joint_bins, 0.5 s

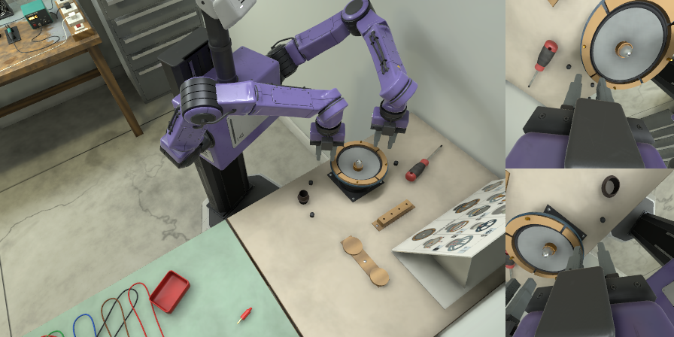R joints 153 0 50 99 -1 -76 135, 402 34 131, 1 1 -100, -84 -54 -1, 30. L joints 131 38 59 94 -27 -102 13, 515 177 135, 1 -1 -100, -91 -41 -1, 30. Torso joints 609. Base. Camera 743 -567 1000, -45 39 -80, 75 65 -10

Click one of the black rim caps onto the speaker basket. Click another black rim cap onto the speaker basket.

111 139 119 169 78 178 95 82 117 183 117 185 79 146 110 82 129 128 128 128
